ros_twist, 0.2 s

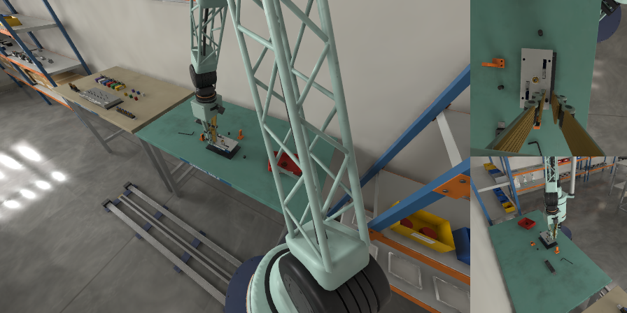R 729 59 79, 1 -1 -100, -55 83 -1, 17. Base. Head -21 48. Camera 54 182 686, 63 -24 -74, -35 -94 0

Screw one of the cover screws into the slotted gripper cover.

twist: {linear: {x: 0.063, y: -0.024, z: 0.000}, angular: {x: 0.00, y: 0.00, z: 0.00}}
gripper: {position: 0.015}
cmd_vel: {linear: {x: 0.000, y: 0.000}, angular: {z: 0.00}}
head: {pan: 0.00, tilt: 0.00}
